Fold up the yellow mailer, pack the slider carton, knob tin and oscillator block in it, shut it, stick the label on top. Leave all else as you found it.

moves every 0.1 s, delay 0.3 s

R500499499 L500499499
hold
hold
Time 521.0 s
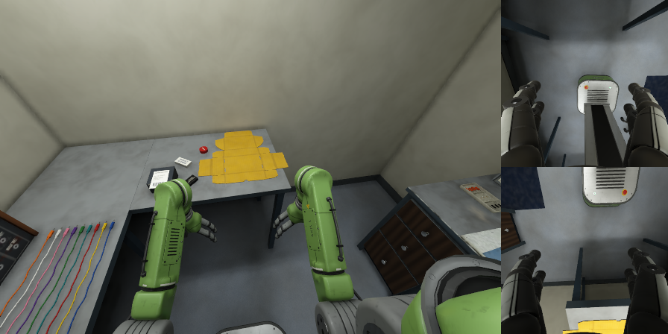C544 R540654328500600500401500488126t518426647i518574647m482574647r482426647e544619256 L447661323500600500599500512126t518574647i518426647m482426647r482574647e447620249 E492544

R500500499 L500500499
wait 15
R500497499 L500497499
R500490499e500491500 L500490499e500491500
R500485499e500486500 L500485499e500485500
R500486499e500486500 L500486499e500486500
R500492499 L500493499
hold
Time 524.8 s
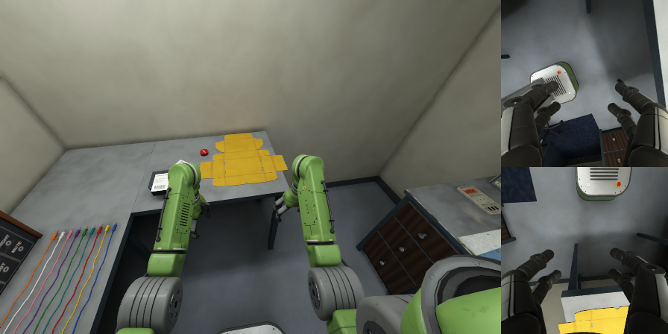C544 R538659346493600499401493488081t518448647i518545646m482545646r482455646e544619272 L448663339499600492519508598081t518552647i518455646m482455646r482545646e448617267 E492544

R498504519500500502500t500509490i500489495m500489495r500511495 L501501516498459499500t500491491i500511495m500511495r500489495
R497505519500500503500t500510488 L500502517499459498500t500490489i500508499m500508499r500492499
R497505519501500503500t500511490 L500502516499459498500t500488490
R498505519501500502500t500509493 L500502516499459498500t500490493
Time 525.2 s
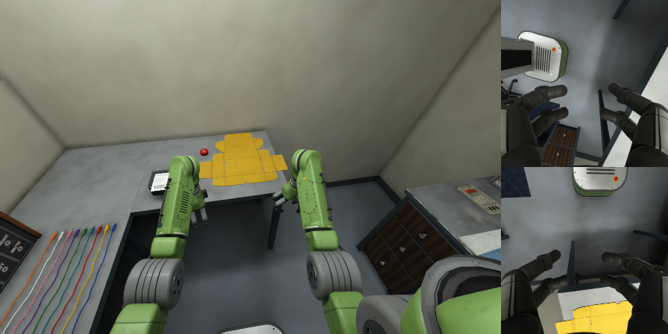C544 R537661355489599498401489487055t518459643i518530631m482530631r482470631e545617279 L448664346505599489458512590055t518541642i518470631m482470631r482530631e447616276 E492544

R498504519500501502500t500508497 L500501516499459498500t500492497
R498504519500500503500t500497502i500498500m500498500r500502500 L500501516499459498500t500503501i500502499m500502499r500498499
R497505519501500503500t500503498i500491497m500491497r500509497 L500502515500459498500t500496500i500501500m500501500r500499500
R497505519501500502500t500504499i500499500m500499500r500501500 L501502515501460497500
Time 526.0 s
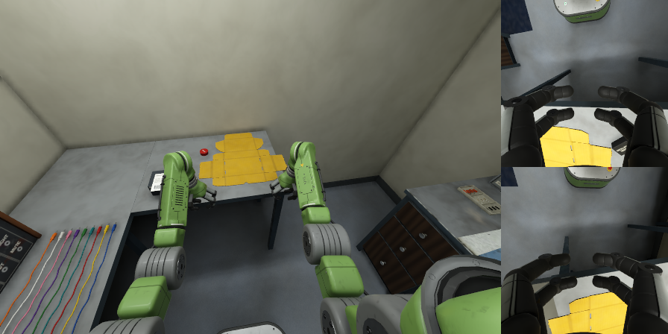C544 R534666372482598497402482488028t518475630i518519629m482519629r482481629e545616296 L449667361519598502402519492031t518524631i518477631m482478631r482523631e443625286 E492544

Re500505503 Le500498502
Ri500501501m500501501r500499501
B501500500
B504500500
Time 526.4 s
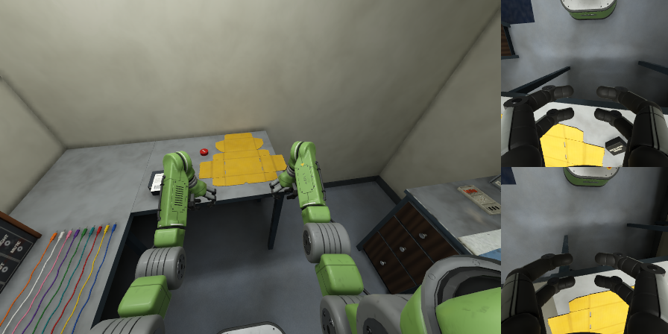C544 R534666373481598498403481488029t518477630i518522630m482522630r482478630e546616297 L449666362519598502403519488030t518523631i518478631m482478631r482523631e443626286 E492544

B510499500
B516498500
B522498500
B528498500
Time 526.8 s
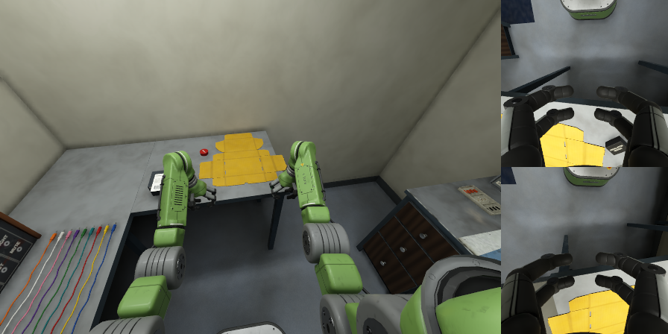C544 R534666373481598498403481488030t518477630i518523631m482523631r482477631e546617298 L449666362519598502403519488030t518523631i518478631m482478631r482523631e443625286 E492544

B533497500
B537497500
B541496500
B544496500
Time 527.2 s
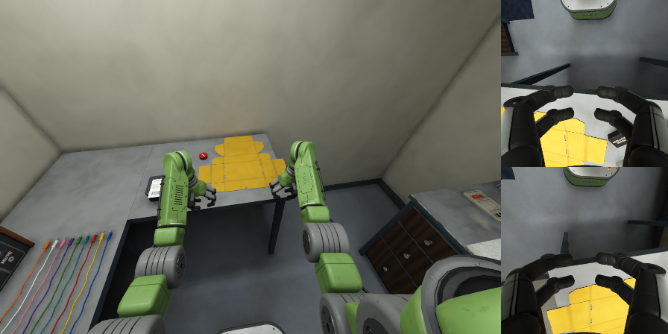C544 R534666373481598498403481488030t518477630i518523631m482523631r482477631e546617296 L449666363519598502403519488030t518523631i518478631m482478631r482523631e443625285 E492544

B547496501
B549496501
B551496500
B552495500
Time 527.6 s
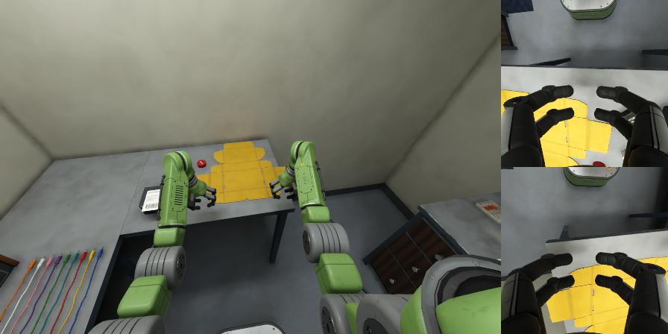C544 R534666373481598498403481488030t518477630i518523631m482523631r482477631e546617295 L449666362519598502403519488030t518523631i518478631m482478631r482523631e443625284 E492544

B553495500
B553495500
B552496500
B549496500
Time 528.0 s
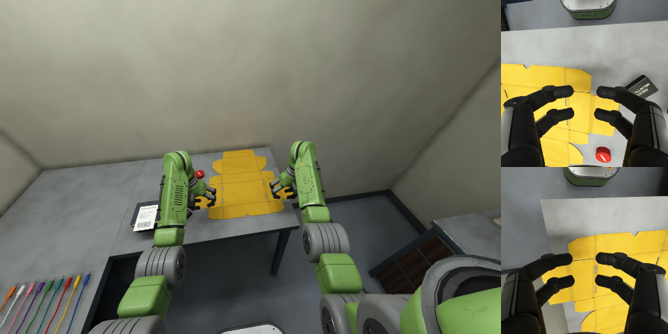C544 R535666373481598498403481488030t518477630i518523631m482523631r482477631e546617294 L449666362519598502403519488030t518523631i518478631m482478631r482523631e443625283 E492544

B547496500
B544496500
B541497500
B537497500
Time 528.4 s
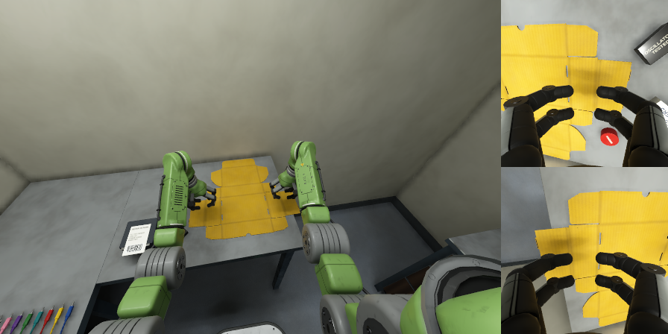C544 R534666372481598498403481488030t518477630i518523631m482523631r482477631e546617297 L449666362519598502403519488030t518523631i518478631m482478631r482523631e443625285 E492544

B532497500
B527497501
B522498500
B516499500
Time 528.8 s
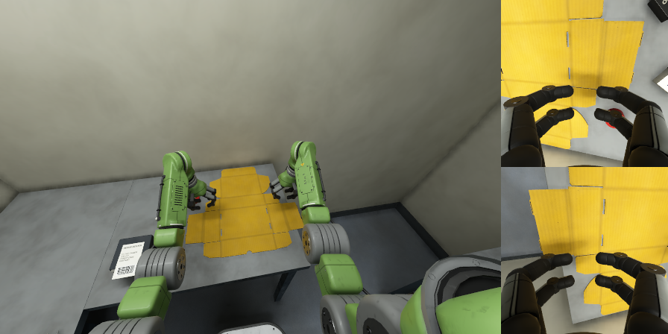C544 R535666372481598498403481488030t518477630i518523631m482523631r482477631e546617294 L449666361519598502403519488030t518523631i518478631m482478631r482523631e443625283 E492544

B510499500
B505499500
hold
hold
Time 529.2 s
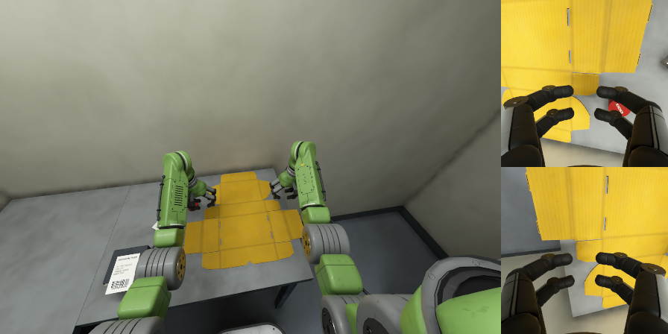C544 R534666372481598498403481488030t518477630i518523631m482523631r482477631e546617296 L449666361519598502403519488030t518523631i518478631m482478631r482523631e443625284 E492544

hold
hold
hold
E505504
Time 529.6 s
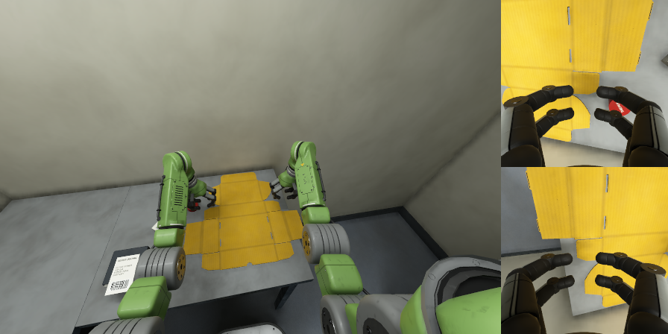C544 R534666372481598498403481488030t518477630i518523631m482523631r482477631e546617297 L449666362519598502403519488030t518523631i518478631m482478631r482523631e443625286 E492544

E525519
E550539
E566553
E562550
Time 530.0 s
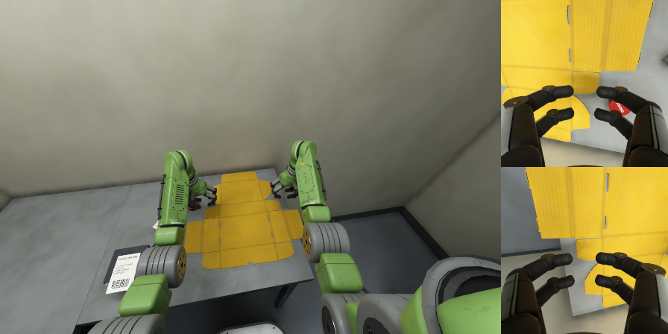C545 R536666372481598498402481489030t518477630i518523631m482523631r482477631e547617296 L451666362519598502402519489030t518523631i518478631m482478631r482523631e444625286 E493545

E541532
hold
hold
hold
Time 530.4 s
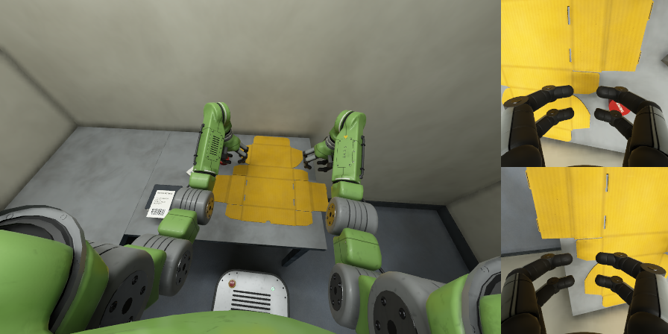C556 R571662360481598503403481514030t518477630i518523631m482523631r482477631e562613285 L486662372519598497403519514030t518523631i518478631m482478631r482523631e460621301 E508556

hold
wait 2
R498519500 L499519500
R496539502 L498539501
R495547503 L497547502
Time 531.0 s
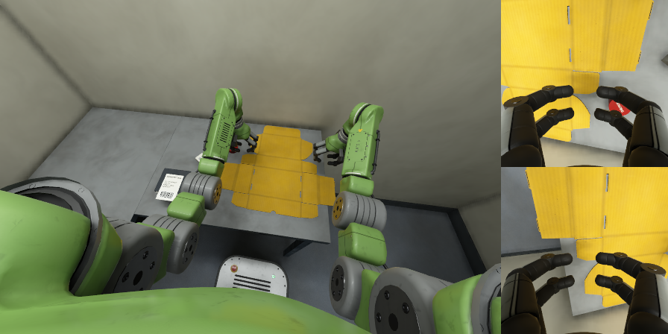C558 R577661357481598504404481518030t518477630i518523631m482523631r482477631e564612282 L492661373519598496404519518030t518523631i518478631m482478631r482523631e463620303 E510558

R496544504 L497545502
R497534502 L498533501
R497520499 L500520499
R496508498 L502509497
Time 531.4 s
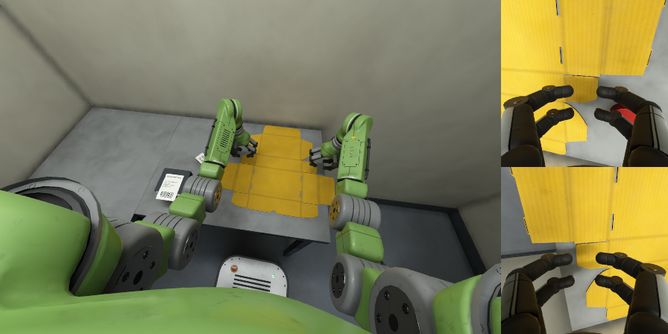C558 R575675359481598503404481518030t518477630i518523631m482523631r482477631e564617283 L492675374519598496404519518030t518523631i518478631m482478631r482522631e463625302 E510558

R495502499 L505502497r500501500
R493501500 L506501497
R493501500 L506501498
R494499500 L505499498
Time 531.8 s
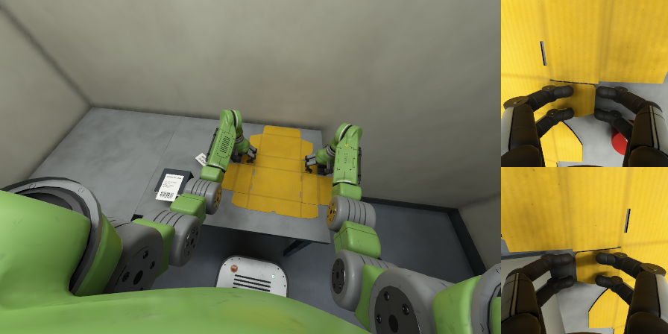C558 R574685359481598504403481518030t518477630i518523631m482523631r482477630e563620283 L492685375519598496404519518029t518523630i518478631m482478631r482522630e463627301 E510558

R495496500t500502500 L504497498r500498500
R495493500500500502500t500504500 L504493498500500499500t500496499
R497490499t500505499r500504499 L505490497500500498500r500496499
R506492497t500506498r500505498 L512492495t500494498r500495498
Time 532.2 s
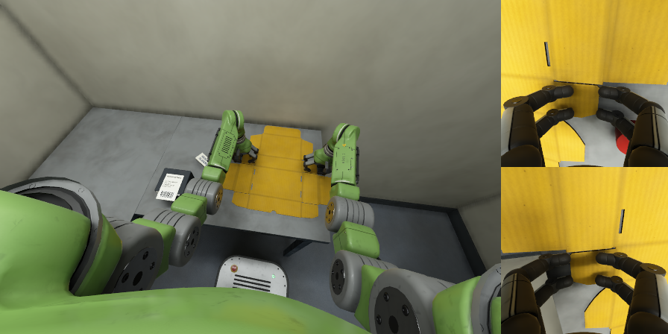C558 R573685360482598504403482518033t518474631i518523631m482523631r482475631e563620283 L494685375518598497403519518032t518526631i518478631m482478631r482526631e464627302 E510558

R513495496t500507498r500506498 L520494494t500493498r500494498
R508491497500500502500t500508498r500506498 L518491495499500498500t500492498r500493498
R497485499500500503500t500505498i500499500m500499500r500504498 L513485496499500497500t500492497r500493497
R490482501500500503500t500505497i500495498m500495498r500507497 L512482497499500497500t500491497r500492497
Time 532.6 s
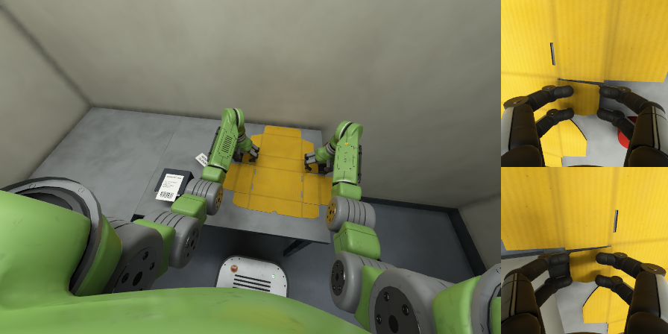C558 R574682359481598504404480518034t518473632i518523631m482523631r482474632e563620282 L496682374520598497404520518033t518527632i518478631m482478631r482527632e464626301 E510558

R486483501500500503500i500494498m500494498 L514483496499500497500t500491497r500492497
R483485501500500503500i500495498m500495498 L516485495499501496500t500495498i500502499m500502499r500495498
R482488502500499504500t500503500 L518488495i500506498m500506498r500496499
R481491502t500503500r500505499 L520490495499500497500r500497500
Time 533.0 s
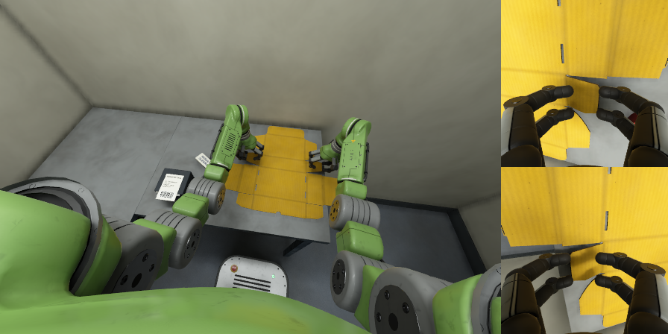C558 R576676359478598504404478518031t518475631i518522631m482522631r482475631e565618283 L500676373522598496404522517032t518525631i518478631m482478631r482525631e465625302 E510558

R480493502500500503500i500501500m500501500r500503501 L521493494499500497500t500499501i500505498m500505498r500496500
R477499502498500504500t500500501i500502500m500502500r500500501 L522499494497500498500i500501499m500501499r500498501
R476506503496500504500t500498502i500503501m500503501r500498502 L522506494495500498500t500501502i500498500m500498500r500500502
R476512503496500503500i500503501m500503501 L522512494495500498500i500497501m500497501r500503503
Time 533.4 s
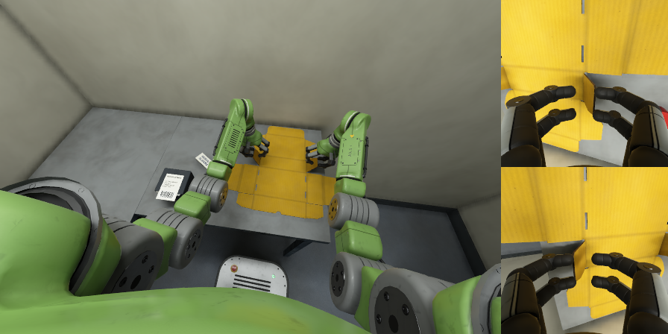C558 R569670361475597505405474517022t518480628i518517629m482517629r482480628e563616284 L507670372526597496405526518022t518520628i518482629m482482629r482520628e468623303 E510558

R477518503496500503500r500495504 L521517495495500498500t500503502i500497501m500497501
R482520503496500502500t500497502i500503501m500503501r500494503 L519517498496500499500t500503501i500495502m500495502r500507503
R486519502497500501500t500498501i500503501m500503501r500495502 L514519497497500500500t500503501r500506502
R490521499499500498500 L508521496500500503500r500506502
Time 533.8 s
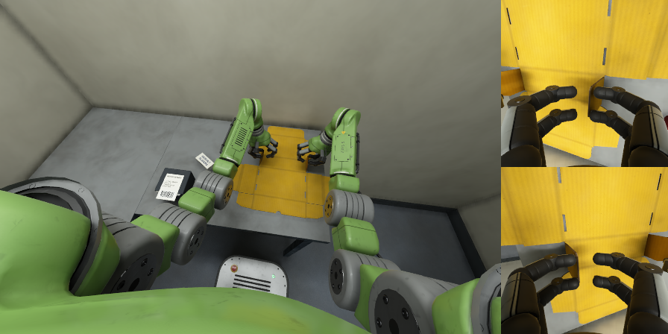C558 R559670363471596502406471519023t518480629i518520629m482520629r482483628e561616287 L517671370528596491406529516022t518520629i518482629m482482629r482517628e472622305 E510558

R493520498500499496500r500497502 L504520496501500504500
R497512498500500497500 L501513497501500503500
R500502499 L499502499
R508490497501500500500 L491490500501500499500
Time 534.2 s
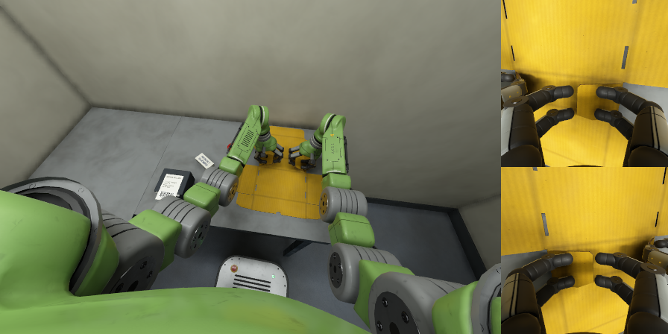C558 R553680363470595497406471520029t518478631i518522630m482522630r482477630e558617288 L523680368526595486405528515029t518523630i518477631m482477631r482523630e475620305 E510558

R516477495502500500500 L483477501502500498500
R519469489503500500500 L478469497503500499500r500500501
R520468481503500499500r500501499 L474468490503500500500r500498500
R519471471503500497500 L471471479504501502500r500497499
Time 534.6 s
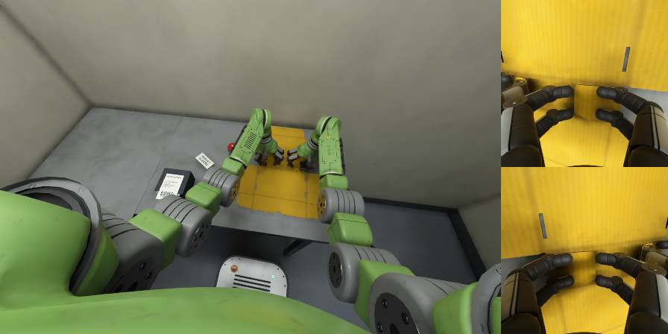C558 R554681363473596497405474520030t518477631i518523630m482523630r482476631e558618288 L522681369524596488405526515030t518523631i518477631m482477631r482525631e475621305 E510558

R517477462503499496500 L470477470504501503500r500498499
R514489456501499496500 L472489463503500503500
R510499453500500497500r500501500e495504461 L474499459501500503500e492509481
R508506452 L476505457
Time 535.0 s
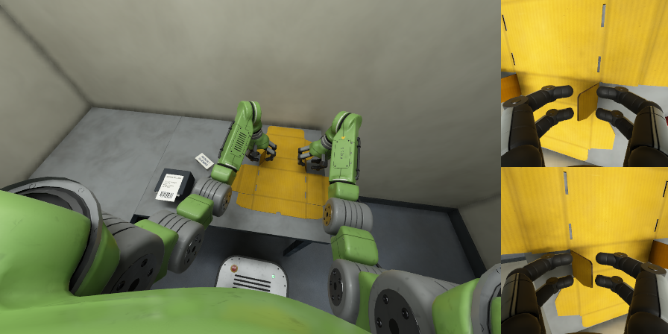C558 R562668355475597503405475519030t518477631i518523630m482523630r482476631e559618279 L511668365524597493405525517030t518523631i518477631m482477631r482524631e469625298 E510558

R506509451499500499500 L477509456500500501500
R505510451 L477510456
R506509451499500499500 L477509456499500502500
R506510451 L477510456
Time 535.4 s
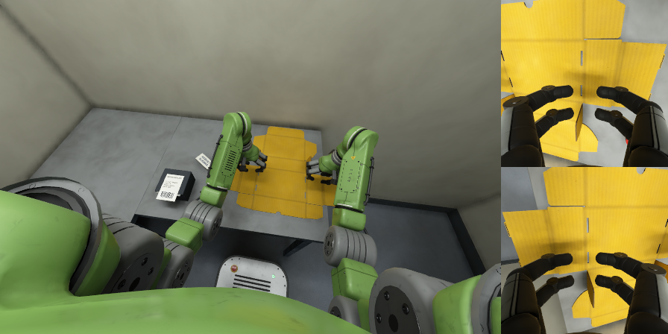C558 R567667339479598505404478518030t518477631i518523630m482523630r482477631e557622261 L501666351521598496404521518030t518523631i518477631m482477631r482523631e462633283 E510558

R505509454498499499500 L479509459
R503506471 L487505474500501501500
R501502491499500499500
hold
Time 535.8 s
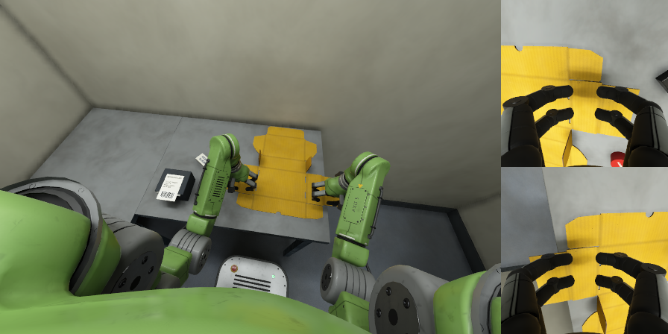C558 R570671315480598505404480518030t518477631i518523630m482523630r482477631e552626243 L490671330520598497404520518030t518523631i518477631m482477631r482523631e455638264 E510558

R500501501
hold
hold
R499499497 L499499497
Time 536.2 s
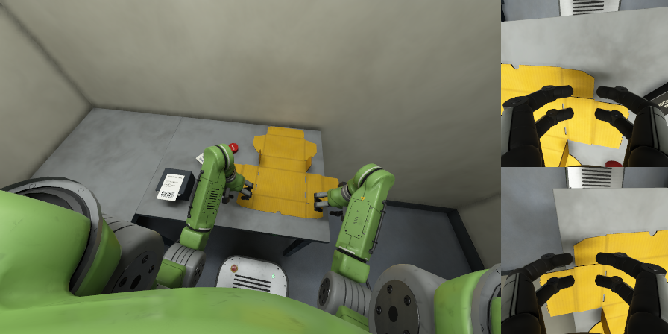C558 R571673308481598504403481518030t518477631i518523630m482523630r482477631e550626238 L487673324519598497404519518030t518523631i518477631m482477631r482523631e453638257 E510558

R499499497 L499499497
L499500498
hold
hold
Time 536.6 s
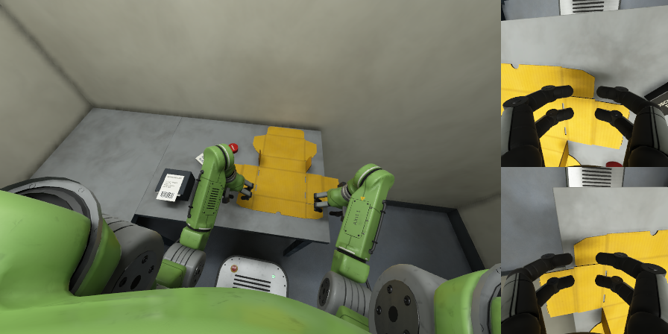C558 R571673308481598503403481518030t518477631i518523630m482523630r482477631e550626237 L487673323519598497404519518030t518523631i518477631m482477631r482523631e453638257 E510558

hold
R500519500 L502519500500499500500e499503497
R500536502e500513499 L504536501e499503496
R499532502 L504532501
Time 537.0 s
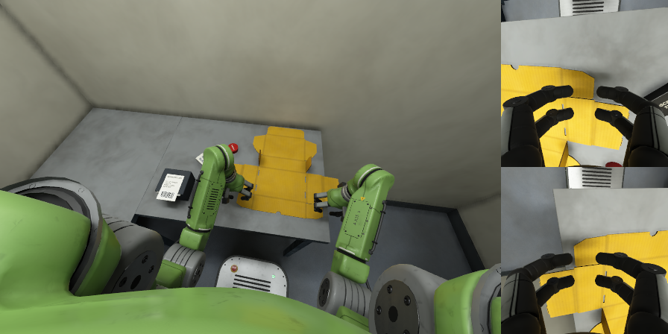C558 R571673308481598503403481518030t518477631i518523630m482523630r482477631e550626237 L486673323519598497404519518030t518523631i518477631m482477631r482523631e453638257 E510558

R499519501501500500500e499502499 L502520500e499509497
R497509499 L503510499
R494502499 L504502498
R492501500 L506501497
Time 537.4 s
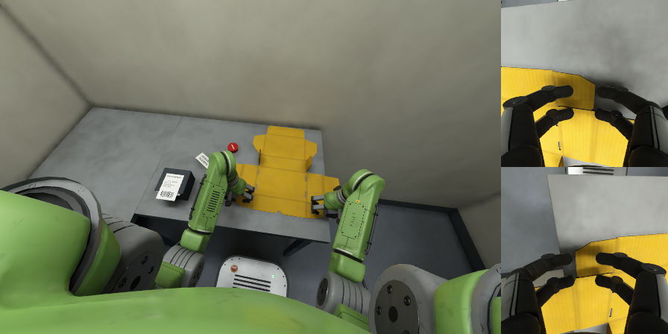C558 R571683309481598503404481518030t518477631i518523630m482523630r482477631e550629238 L488683324518598496403519518030t518523631i518477631m482477631r482523631e452639255 E510558

R493501500 L507501498
R494499499 L505499498499500499500
R496497499 L504496498t500497500r500497500
R496493500500500502500 L503493498500500498500t500495500
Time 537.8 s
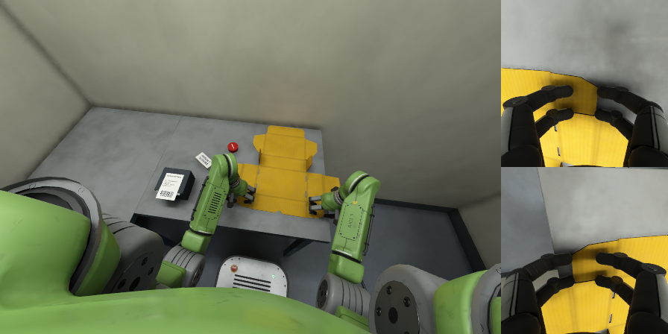C558 R570684309482598504403482518031t518476630i518523630m482523630r482477631e550628237 L489684324518598497403518517031t518524630i518477631m482477631r482524630e452640256 E510558

R496489500t500505499r500504499 L504489498500500498500t500494499r500495499
R494485499500500503500t500506498r500505498 L505485498499500498500t500493498r500494498
R492482499t500507498r500506498 L506482497499500497500t500492497r500493498
R489482500501500503500t500509497r500507497 L509482497499500496500t500491497r500492497
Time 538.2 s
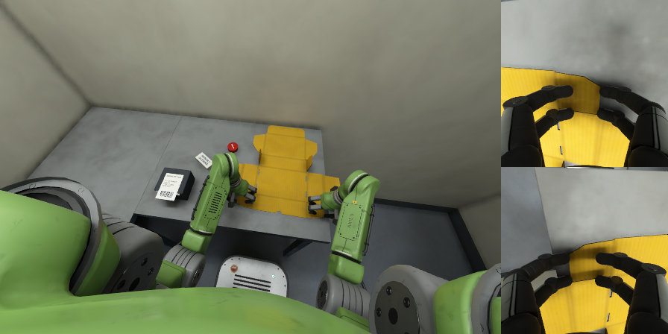C558 R569683309481598504403481518034t518473632i518523630m482523630r482473632e549627236 L490683323519598497403519517034t518527632i518477631m482477631r482527632e452640255 E510558

R486483501501500504500r500507497 L512483496499500497500t500490497r500492497
R483485501500500504500t500509497r500507497 L516484496499500497500r500492498
R482488501500500504500r500506499 L518487496499500497500t500492498
R481491502500500504500t500505500 L519490495499500497500
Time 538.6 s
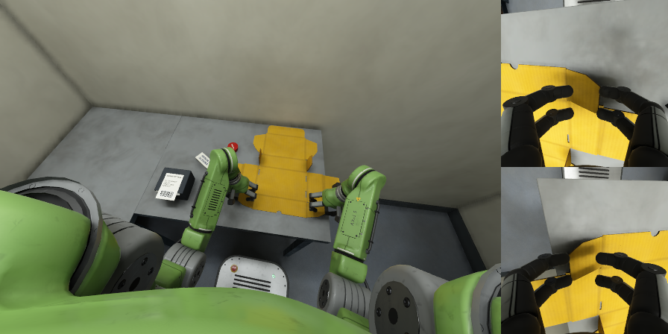C558 R567676310479598504404479518034t518473632i518523630m482523630r482474632e550625237 L491676324522598496404522517034t518527632i518477631m482477631r482526632e453638257 E510558

R479493502500500504500t500502501r500501501 L520493495499500497500t500498501
R500500500500500500500t500500502r500499502 L500500500500500500500t500501502r500502503
R500500500t500498502r500497502 L500500500t500503502r500504503
Rt500497502r500497502 Lt500504502r500505503
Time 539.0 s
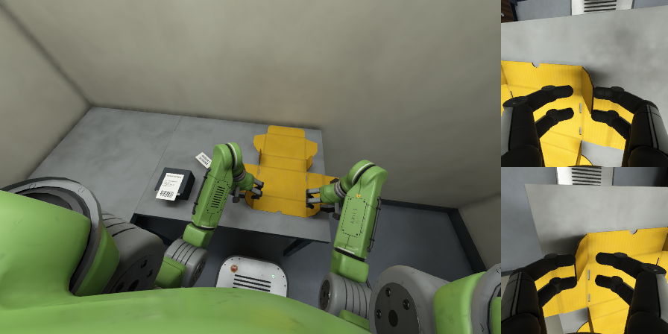C558 R562670311476597505405475518025t518482628i518523630m482523630r482481628e550624237 L497670323524597496405525517024t518517628i518477631m482477631r482517628e454636259 E510558

Rt500496502r500497502 Lt500504502r500504502
Rt500496502r500497501 Lt500503502r500504502
Rt500497502r500498501 Lt500503502
Rt500498502
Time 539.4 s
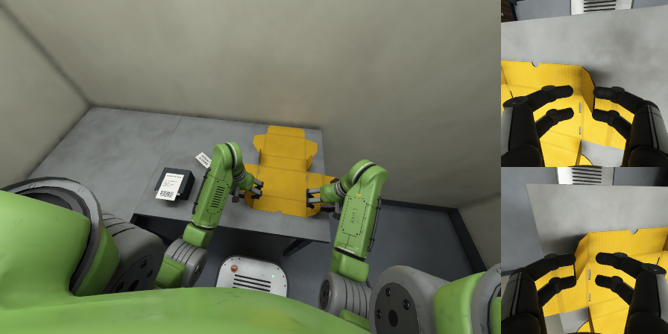C558 R563669311476597505405476518026t518481629i518523630m482523630r482480630e550623237 L497669323524597496405525517026t518519629i518477631m482477631r482520630e454636259 E510558

Lt500502501r500501501
Lr500500501
Rt500500499 Lt500500499r500499500
R500500498 L499500499r500499499
